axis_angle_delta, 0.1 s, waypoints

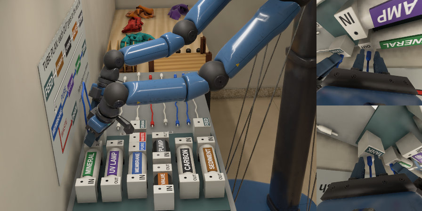R 732 91 96, 40 29 -87, -57 82 1, 29. L 750 220 97, 38 -34 -86, 64 76 -1, 29. Base. Camera 744 1397 848, -16 -86 -48, -98 20 -3

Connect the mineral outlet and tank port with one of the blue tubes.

right position: -0.1 0.0 -0.1; rotation: -0.51 0.86 -0.07 0.5; gripper: 3.2
left rotation: 0.31 -0.87 0.38 0.1
base: 0.0 0.0 0.0
